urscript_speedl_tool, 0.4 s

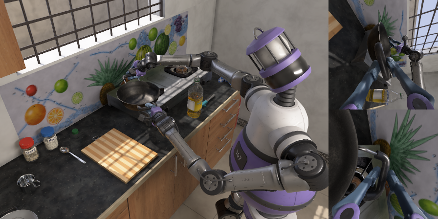R -210 798 1446, -65 66 37, -28 -67 69, 17. L -78 801 1110, -41 17 90, -7 -98 16, 16. Camera 1049, 0 59 81, 100 0 0

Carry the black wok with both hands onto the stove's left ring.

speedl(in_tool([-0.116, 0.057, 0.018, -0.01, -0.01, 0.02]), a=5) # right
rq_move(232) # right
speedl(in_tool([-0.091, 0.001, 0.085, 0.00, -0.01, 0.00]), a=5) # left
rq_move(255) # left
